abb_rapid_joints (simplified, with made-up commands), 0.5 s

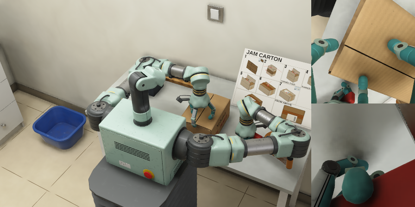R joints 78 56 -89 119 -135 105 28, 419 -279 14, 0 -4 -100, -100 -4 0, 29, tips 0 0 136, -26 -13 89, 31 -21 69. L joints 88 4 -80 105 -132 125 117, 388 -62 133, -1 0 -100, 50 87 0, 84, tips 0 50 146, 44 -25 147, -42 -25 146. Torso joints 303. Base. Camera -826 -604 1380, 64 41 -65, 48 -87 -7
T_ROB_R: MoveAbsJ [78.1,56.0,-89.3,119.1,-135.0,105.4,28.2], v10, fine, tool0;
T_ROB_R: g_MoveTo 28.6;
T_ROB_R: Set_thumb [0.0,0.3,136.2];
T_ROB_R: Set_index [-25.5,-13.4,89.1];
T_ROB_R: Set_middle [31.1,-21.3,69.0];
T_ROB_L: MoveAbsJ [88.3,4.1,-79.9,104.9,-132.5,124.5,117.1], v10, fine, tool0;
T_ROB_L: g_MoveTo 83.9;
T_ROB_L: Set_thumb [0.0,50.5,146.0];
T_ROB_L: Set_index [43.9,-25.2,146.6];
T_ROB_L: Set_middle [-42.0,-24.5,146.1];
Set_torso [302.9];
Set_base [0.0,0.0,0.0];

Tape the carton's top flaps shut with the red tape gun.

T_ROB_R: MoveAbsJ [88.8,55.0,-85.5,118.9,-126.2,114.3,21.6], v150, fine, tool0;
T_ROB_R: g_MoveTo 13.7;
T_ROB_R: Set_thumb [0.0,-0.8,136.5];
T_ROB_R: Set_index [14.6,13.5,21.1];
T_ROB_R: Set_middle [-17.9,6.7,18.0];
T_ROB_L: MoveAbsJ [87.7,4.3,-80.2,104.4,-132.5,124.3,116.9], v10, fine, tool0;
T_ROB_L: g_MoveTo 86.8;
T_ROB_L: Set_thumb [0.0,51.4,146.5];
T_ROB_L: Set_index [44.3,-25.3,146.6];
T_ROB_L: Set_middle [-44.4,-25.7,146.8];
Set_base [0.1,0.0,0.0];
